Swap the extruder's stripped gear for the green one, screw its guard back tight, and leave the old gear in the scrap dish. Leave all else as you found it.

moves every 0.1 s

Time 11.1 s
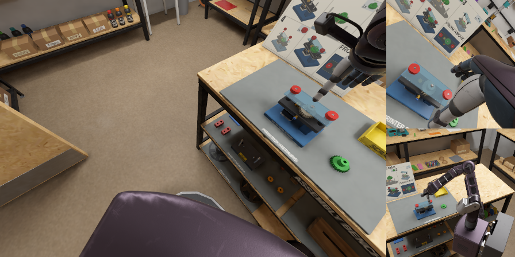C559 R576563313500600500581500559081t513490603i518589604m503590605r489590602l476588586e594497246 E520559

E404461
E381452
E374449
E384453
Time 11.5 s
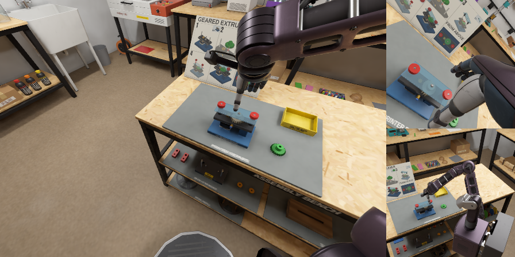C548 R528566336500600500543500590081t513490603i518589604m503590605r489590602l476588586e576501286 E491548

E409463
E444477
hold
hold
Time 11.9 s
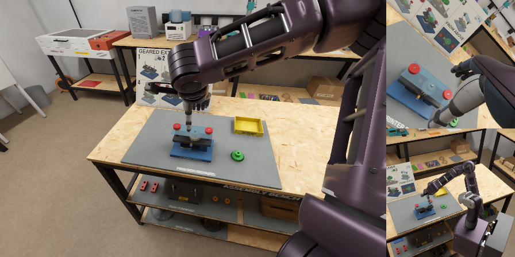C542 R500569338500600500518500598081t513490603i518589604m503590605r489590602l476588586e559503301 E477542

hold
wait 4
Rr500499500
Ri501500500m501500500r500483501l501493503
Ri502500500r501456489l503469505
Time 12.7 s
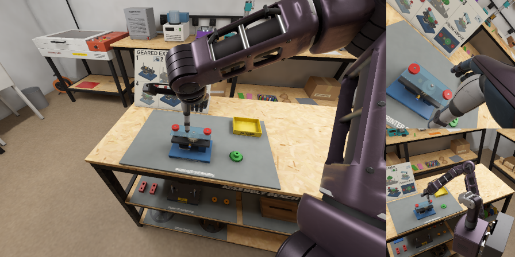C542 R500569338500600500518500598081t513490603i518589604m504590605r490580603l477584588e559503302 E476542

Rm502500500r502447464l506449489
Rr502462455l505453465
Rr501486465l504476460
Rl501496474
